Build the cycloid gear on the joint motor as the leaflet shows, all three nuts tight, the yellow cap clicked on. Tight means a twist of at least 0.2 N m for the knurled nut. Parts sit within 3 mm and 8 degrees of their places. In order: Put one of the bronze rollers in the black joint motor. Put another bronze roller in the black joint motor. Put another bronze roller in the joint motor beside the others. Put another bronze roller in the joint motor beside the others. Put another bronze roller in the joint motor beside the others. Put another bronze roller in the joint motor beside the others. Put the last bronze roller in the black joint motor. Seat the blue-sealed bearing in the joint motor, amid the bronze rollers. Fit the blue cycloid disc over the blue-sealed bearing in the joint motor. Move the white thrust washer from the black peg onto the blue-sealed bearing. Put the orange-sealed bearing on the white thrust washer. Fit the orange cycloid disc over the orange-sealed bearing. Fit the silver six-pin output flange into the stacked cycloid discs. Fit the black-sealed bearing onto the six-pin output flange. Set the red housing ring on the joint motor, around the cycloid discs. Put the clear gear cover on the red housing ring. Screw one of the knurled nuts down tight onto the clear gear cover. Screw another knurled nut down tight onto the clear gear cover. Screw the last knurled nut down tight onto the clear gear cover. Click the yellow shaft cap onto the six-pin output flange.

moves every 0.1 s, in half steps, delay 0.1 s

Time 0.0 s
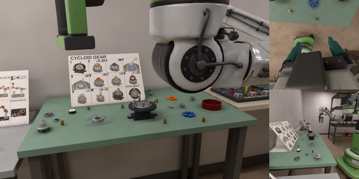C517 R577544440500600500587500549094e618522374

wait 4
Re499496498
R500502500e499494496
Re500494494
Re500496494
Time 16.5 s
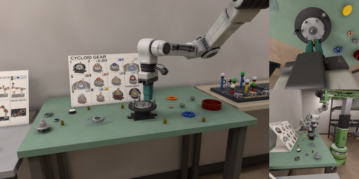C517 R516579465500600499556501583012e593523505

R500510500
R500510500500500500500
R500510500
R500510500
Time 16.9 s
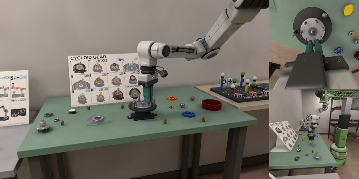C517 R516581465500600500557500582012e593524504

R500510500
R500508500500500500510
R500504500500500500505
hold
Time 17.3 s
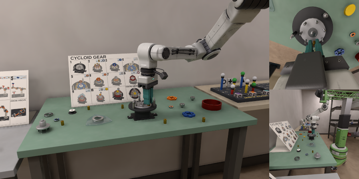C517 R516583465500600500556500583012e593525503

hold
hold
hold
hold
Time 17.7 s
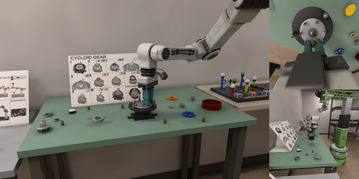C517 R516583465500600500556500583017e593525503

hold
R500476500
R500452500e493478513
R502434499e490470519
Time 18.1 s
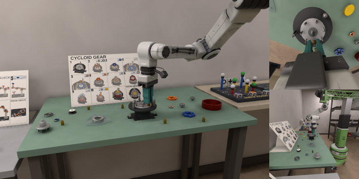C517 R516580465500600500556500583017e593524504

R502430499500496500515
R503450494500482500500
R506476485500468500500
R506496483500462500500
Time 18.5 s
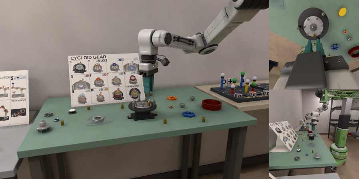C517 R517568464500600500549500587022e591519507

R507502484499462498500
R507506484499462498500
R507506484500462500500
R506504483500462500500
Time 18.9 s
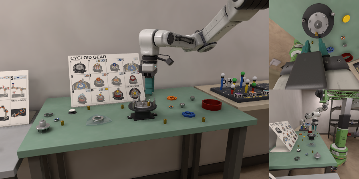C517 R518569461500600500523500597032e589516509

R506504483500460500500e491480508
R506506483500460500500e491480508
R507506484500462500500e492484507
R507506484500462500500e491488505
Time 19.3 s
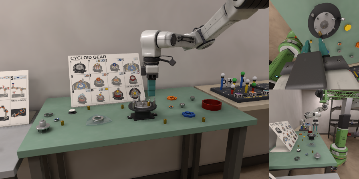C517 R520570457500600500494500600032e588512510

R507506484500462500500e491488505
R508510486500462500500e493488504
R511514487500462500500e496488505
R514516488500462500500
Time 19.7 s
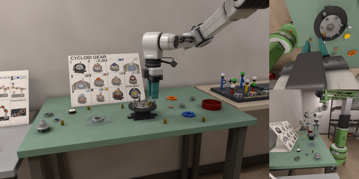C517 R521572454500600500467500594032e586510511

R516520488500462500500
R518526492500460500500
R521530493498460501500
R525532495500462500500
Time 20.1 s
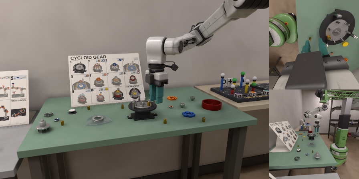C517 R525577452500600500441500581032e586508511

R525534495500462500500
R525534495500462500500
R525534495500462500500
R523534496500464500500
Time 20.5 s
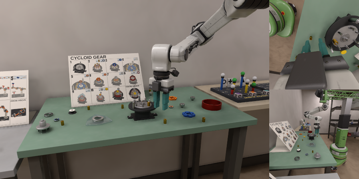C517 R530584451500600500421500562032e587507512

R520530495500468500500
R516522496500476500500
R511514496500484500500
R506506499500492500500
